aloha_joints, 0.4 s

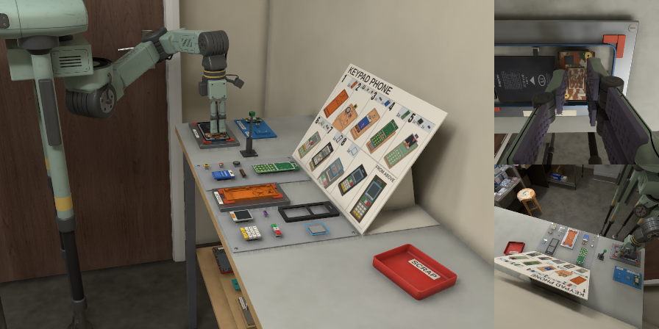R joints -45 104 69 126 68 97 -76, 564 -137 896, 4 -3 -100, -17 -99 2, 20. Torso joints 558. Base. Camera 32 -1436 1420, 40 81 -42, 90 -43 3
[-0.779, 1.812, 1.196, 2.198, 1.188, 1.688, -1.326, 0.17, 0.558, 0.000, 0.000, 0.000]

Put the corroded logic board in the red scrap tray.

[-0.781, 1.801, 1.219, 2.213, 1.211, 1.672, -1.333, 0.17, 0.558, 0.000, 0.000, 0.000]
